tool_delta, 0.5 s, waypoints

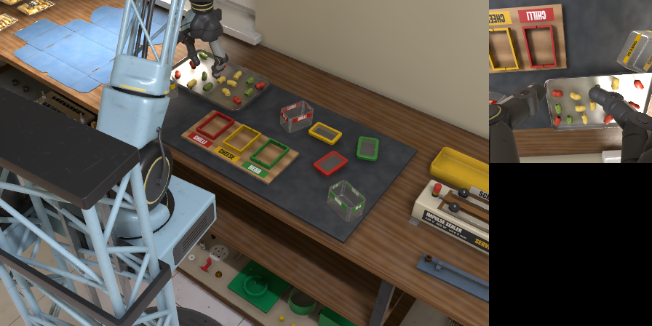R -116 926 1343, -1 100 0, -72 -1 70, 59, tips 0 -46 176, 30 125 157, 0 36 178, -30 125 157. Base. Camera 1119, 0 70 71, 100 0 0

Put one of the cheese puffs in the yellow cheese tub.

R390585475499500485492t500508500i500501500m500499500r500501500 B500500500
